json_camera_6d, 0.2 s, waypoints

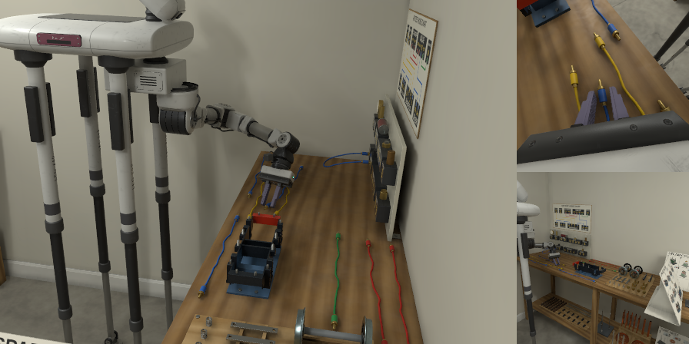R 34 104 1633, -31 92 -26, -90 -20 39, 25. Base. Camera 717, 4 -93 -37
{"arm": {"position": [0.034, 0.104, 1.633], "rotation": [-0.311, -0.352, -0.883, -0.898, -0.195, 0.394], "gripper": 0.025}, "base": [0.000, 0.000, 0.000]}

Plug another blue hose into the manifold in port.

{"arm": {"position": [0.034, 0.110, 1.635], "rotation": [-0.313, -0.345, -0.885, -0.897, -0.198, 0.395], "gripper": 0.000}, "base": [0.000, 0.000, 0.000]}
